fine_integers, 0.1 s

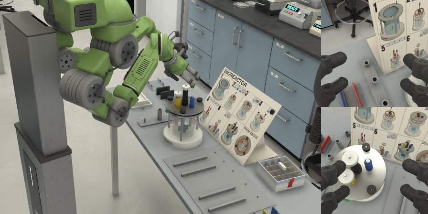R 473 -85 342, 66 12 -74, 18 -98 -1, 69, tips 19 -43 147, 18 42 147, -18 43 147, -18 -42 147. L 649 157 287, 59 -42 -69, -58 -81 0, 70, tips 18 43 147, 18 -43 147, -18 -43 147, -18 43 147. Base. Camera -481 -1223 1033, 51 71 -49, 82 -57 3
47336,-8452,34176,-28579,-2501,-11018,6898,1851,-4254,14665,1842,4244,14653,-1842,4251,14679,-1842,-4207,14694,64906,15734,28695,25569,-8181,11019,6959,1827,4304,14659,1842,-4255,14668,-1842,-4327,14676,-1842,4348,14681,0,0,0

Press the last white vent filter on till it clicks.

45170,-10642,34022,-28654,-2497,-10946,6974,1851,-4332,14665,1842,4266,14649,-1842,4256,14674,-1842,-4262,14694,64967,15773,28647,25579,-8169,11017,6957,1806,4318,14622,1842,-4288,14669,-1842,-4348,14676,-1842,4382,14681,22,1,2
